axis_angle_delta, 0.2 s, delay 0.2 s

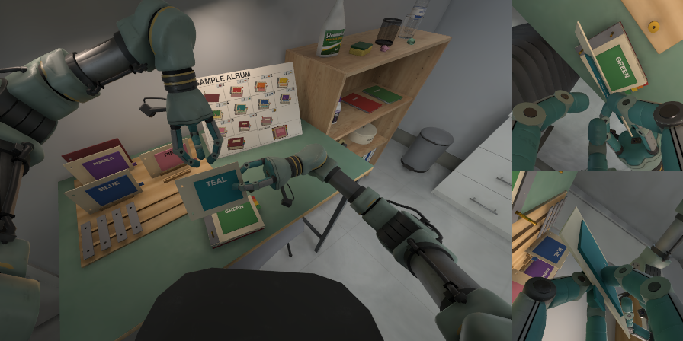R 441 74 149, -42 91 -2, -8 -1 100, 0, tips 0 -7 146, 10 6 147, -6 2 145. L 437 147 244, -23 -12 -97, 87 42 -26, 20, tips 0 19 146, 16 -9 147, -15 -9 147. Base. Camera 107 5 560, 68 4 -73, 5 -100 0

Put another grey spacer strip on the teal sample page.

right position: 0.3 -2.2 -2.3; rotation: -0.53 0.84 -0.08 27.7; gripper: 1.9; thumb: 0.0 1.8 -1.1; index: -2.9 -1.6 -2.3; middle: 2.3 -1.2 -1.9
left position: -0.7 3.7 -3.0; rotation: 0.23 0.10 0.97 19.1; gripper: 4.5; thumb: 0.0 1.1 0.0; index: 1.0 -0.7 0.0; middle: -1.1 -0.6 0.0
base: 0.0 0.0 0.0
